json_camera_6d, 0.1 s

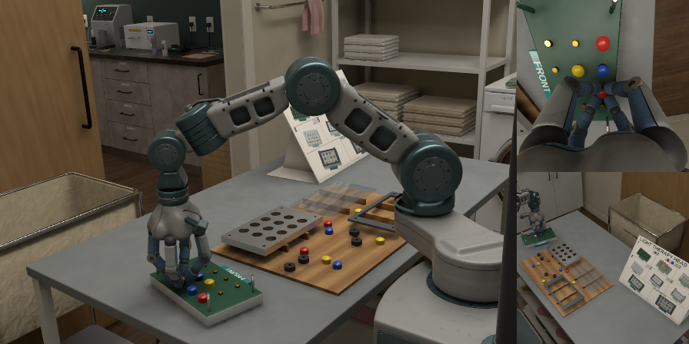R -154 206 1245, 5 95 32, -99 0 14, 14, tips 0 -17 156, 16 0 157, 0 16 157, -16 0 157. Base. Camera 634, -5 -95 -32
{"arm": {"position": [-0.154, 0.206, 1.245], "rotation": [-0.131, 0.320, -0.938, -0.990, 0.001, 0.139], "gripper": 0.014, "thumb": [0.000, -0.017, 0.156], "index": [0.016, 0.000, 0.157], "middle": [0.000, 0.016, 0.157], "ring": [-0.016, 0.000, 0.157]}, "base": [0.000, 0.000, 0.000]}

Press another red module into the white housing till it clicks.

{"arm": {"position": [-0.154, 0.214, 1.248], "rotation": [-0.132, 0.321, -0.938, -0.990, 0.003, 0.140], "gripper": 0.000, "thumb": [0.000, -0.004, 0.150], "index": [-0.005, 0.000, 0.145], "middle": [0.000, -0.007, 0.143], "ring": [0.005, 0.000, 0.145]}, "base": [0.000, 0.000, 0.000]}
